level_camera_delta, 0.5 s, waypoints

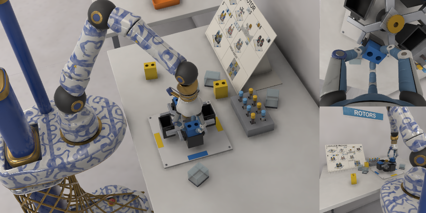R -36 1323 1134, 0 100 0, 96 0 28, 39, tips 0 -26 145, 24 14 146, -25 14 146. Base. Camera 2358, -8 73 68, 99 11 0

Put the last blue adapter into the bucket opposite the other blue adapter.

R500513500500500500485t500507498i487495496m512494496 B500500500
